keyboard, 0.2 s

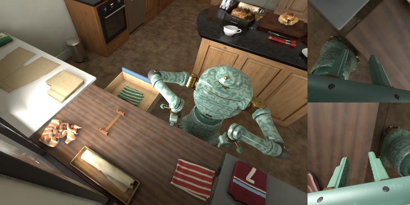R 149 985 546, -1 100 -1, 18 1 98, 40. L 474 1015 383, 0 100 -1, -100 0 -9, 42. Base. Camera 1920, 1 81 58, 100 -2 0

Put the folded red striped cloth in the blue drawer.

B 11 18 0.0
